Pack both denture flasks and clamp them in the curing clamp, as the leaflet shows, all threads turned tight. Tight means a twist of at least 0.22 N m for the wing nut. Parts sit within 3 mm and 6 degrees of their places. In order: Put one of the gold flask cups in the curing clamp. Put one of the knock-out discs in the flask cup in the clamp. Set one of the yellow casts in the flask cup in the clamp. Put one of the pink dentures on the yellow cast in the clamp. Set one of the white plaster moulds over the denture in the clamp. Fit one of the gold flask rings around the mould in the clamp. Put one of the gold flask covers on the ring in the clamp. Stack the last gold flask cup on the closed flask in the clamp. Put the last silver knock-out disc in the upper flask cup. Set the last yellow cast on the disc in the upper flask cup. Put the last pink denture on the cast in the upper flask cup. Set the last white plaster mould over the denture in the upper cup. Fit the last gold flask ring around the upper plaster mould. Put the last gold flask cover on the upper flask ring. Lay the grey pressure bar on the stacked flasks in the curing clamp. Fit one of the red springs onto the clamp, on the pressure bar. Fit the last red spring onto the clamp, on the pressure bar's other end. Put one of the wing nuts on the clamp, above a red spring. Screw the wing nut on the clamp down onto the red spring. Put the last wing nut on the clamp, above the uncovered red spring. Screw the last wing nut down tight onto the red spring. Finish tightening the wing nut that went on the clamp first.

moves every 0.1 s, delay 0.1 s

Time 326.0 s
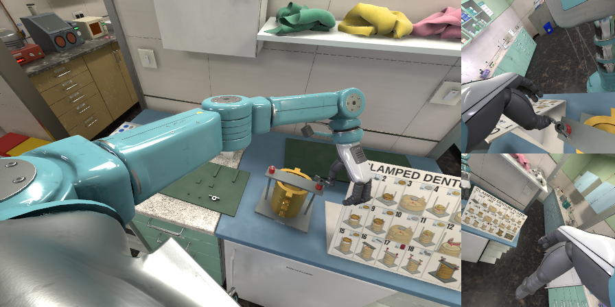C544 R626523198500600500564500577096t515488623i521606624m504606625e591526133 L571610328500600500459500591042t513481624i524423625m506424625e499557330 E540544

L499500499t503499500
L494500495t503500500
L489499491500500499500t503501500
L486499492e480501513
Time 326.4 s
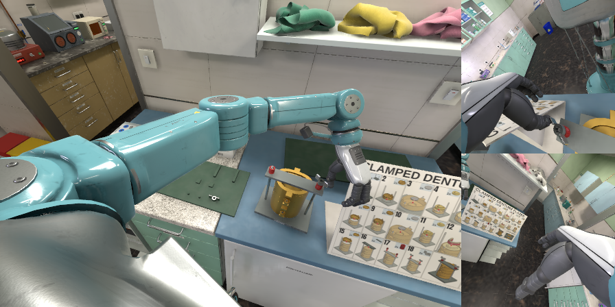C544 R626523198500600500564500577096t515488623i521606624m504606625e591526133 L570610326500600500459500591042t515481624i524423625m506424625e497557331 E540544

L486500496t503500501
L486500501t503501501
L486501504
L489501509
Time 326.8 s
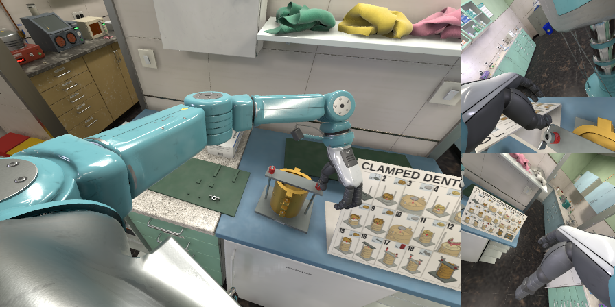C544 R626523198500600500564500577096t515488623i521606624m504606625e591526133 L564609325500600500459500591042t516481624i524423625m506424625e489558335 E540544

L492501512t502503500
L496500514t501503500
L500500515t500504500
L505500514
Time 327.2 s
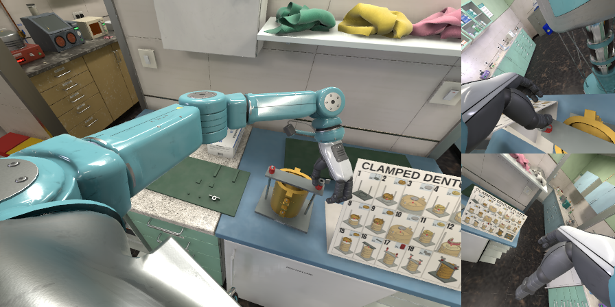C544 R626523198500600500564500577096t515488623i521606624m504606625e591526133 L562610330500600500459500591042t518481624i524423625m506424625e487558337 E540544

L509500512t498505500
L512500508
L514500504t497504500
L514500499t496503500
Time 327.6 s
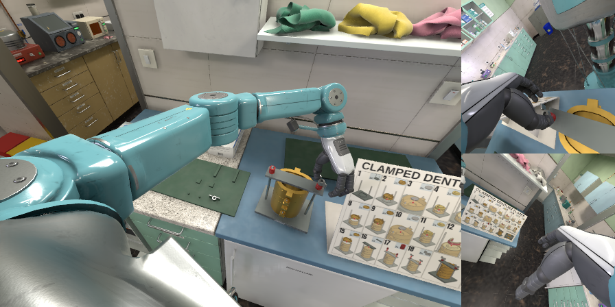C544 R626523198500600500564500577096t515488623i521606624m504606625e591526133 L565610334500600499459501591044t518483624i524423625m506424625e492557334 E540544

L514500495t494501500
L512500491
L510500487t494496500
L506500485t496495500
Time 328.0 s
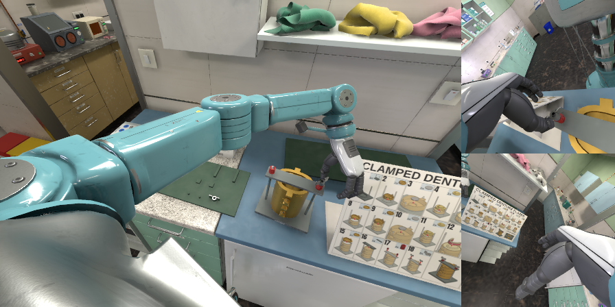C544 R626523198500600500564500577096t515488623i521606624m504606625e591526133 L570610332500600500459500591050t515489625i524423625m506424625e498556330 E540544

L502500484t498493500
L496500486t500492500
L491500488t502492499
L488501491t503493499e483499511
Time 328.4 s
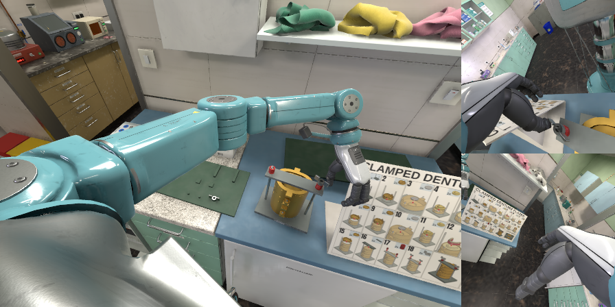C544 R626523198500600500564500577096t515488623i521606624m504606625e591526133 L570610326500600500459500591046t511485625i524423625m506424625e496557331 E540544

L486500495t504495499e483498511
L486500500t504497500e484501509
L486501504t505499500
L488501509t505501501
